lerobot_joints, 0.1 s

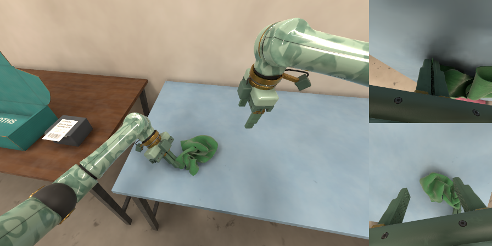R joints 105 42 -88 106 124 -111 10, 507 -186 239, 17 -1 -99, -99 -1 -17, 73. L joints 46 16 -42 75 113 -108 -44, 465 31 18, -30 -62 -72, 90 -43 0, 2. Torso joints 308. Base. Head 0 45. Camera 159 0 546, 71 0 -71, 0 -100 0
{"right_j1.pos": 104.9, "right_j2.pos": 42.2, "right_j3.pos": -87.8, "right_j4.pos": 106.2, "right_j5.pos": 123.6, "right_j6.pos": -111.4, "right_j7.pos": 9.7, "right_grip.pos": 67, "left_j1.pos": 46.4, "left_j2.pos": 15.6, "left_j3.pos": -41.8, "left_j4.pos": 75.3, "left_j5.pos": 112.8, "left_j6.pos": -108.3, "left_j7.pos": -44.5, "left_grip.pos": 2, "t1.pos": 307.7, "forward.pos": 0.0, "left.pos": 0.0, "turn_left.pos": 0.0, "pan.pos": -0.1, "tilt.pos": 45.0}

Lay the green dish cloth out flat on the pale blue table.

{"right_j1.pos": 104.7, "right_j2.pos": 42.4, "right_j3.pos": -87.5, "right_j4.pos": 106.2, "right_j5.pos": 123.6, "right_j6.pos": -111.0, "right_j7.pos": 9.6, "right_grip.pos": 67, "left_j1.pos": 46.6, "left_j2.pos": 15.9, "left_j3.pos": -41.8, "left_j4.pos": 76.1, "left_j5.pos": 112.9, "left_j6.pos": -108.5, "left_j7.pos": -44.2, "left_grip.pos": 1, "t1.pos": 307.7, "forward.pos": 0.0, "left.pos": 0.1, "turn_left.pos": 0.0, "pan.pos": -0.1, "tilt.pos": 44.9}
